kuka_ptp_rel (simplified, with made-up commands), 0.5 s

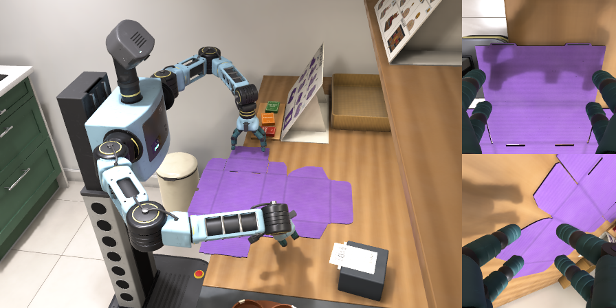R joints 83 56 -87 76 -53 74 66, 542 -221 947, 0 66 -75, -61 59 52, 33, tips 19 -25 131, 19 24 131, -19 24 131, -19 -24 131. L joints 89 72 -95 129 -94 85 56, 375 250 901, 1 0 -100, 100 -1 1, 103, tips 19 59 131, 19 -60 131, -19 -59 131, -19 59 131. Torso joints 664. Base. Camera 616 -1113 1838, -18 80 -58, 98 18 -6

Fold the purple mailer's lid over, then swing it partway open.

R: PTP_REL {A1 -8.40, A2 -6.33, A3 4.96, A4 -14.52, A5 16.98, A6 -1.38, A7 6.33}
R: GRIP(33.9)
L: PTP_REL {A1 0.02, A2 0.07, A3 0.01, A4 0.13, A5 -0.02, A6 0.01, A7 0.06}
L: GRIP(102.3)
